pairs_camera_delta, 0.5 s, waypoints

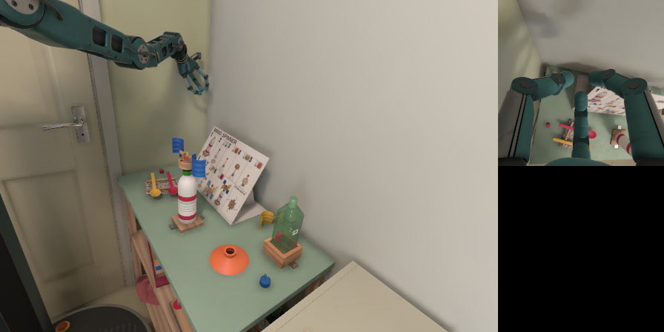R -221 -360 1130, 45 68 57, 38 43 -82, 22, tips 0 -20 152, 17 10 152, -17 10 152. Base. Camera 587, 11 -90 -43

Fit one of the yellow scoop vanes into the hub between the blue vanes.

position x=-13 y=+112 z=+54 grip=+1 thumb thumb_x=+0 thumb_y=+0 thumb_z=+0 index index_x=+0 index_y=+1 index_z=+0 middle middle_x=+0 middle_y=+1 middle_z=+0 | base forward=+0 left=+0 turn_left=+0.0
